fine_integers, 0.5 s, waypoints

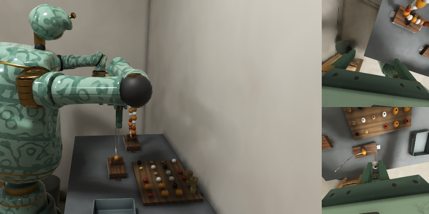R 363 -128 230, 0 0 -100, -13 -99 0, 19. L 360 332 214, 0 -1 -100, 1 -100 1, 110. Base. Camera 123 -1173 583, 35 90 -25, 94 -35 6
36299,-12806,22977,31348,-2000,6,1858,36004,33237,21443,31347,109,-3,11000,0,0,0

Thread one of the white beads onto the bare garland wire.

36289,-12757,21982,31420,-2027,-67,0,35988,33241,21456,31421,-2,-4,11000,2,6,0
